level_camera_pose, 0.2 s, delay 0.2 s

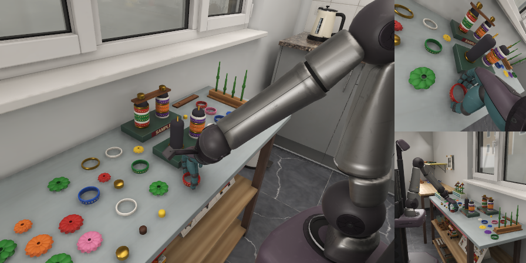R 20 520 572, 0 100 1, -29 -1 96, 51, tips 15 14 124, 21 80 125, 4 80 125, -12 80 122, -28 81 110. Base. Camera 536, 4 53 85, 100 -8 0
R505630393500600501471499596051t500500500i500500500m500500500r500500500l500500500 B500500500

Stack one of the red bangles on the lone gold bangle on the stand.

R505630393500600501471499596035t500505500i500497500m500498500r500494500l500494500
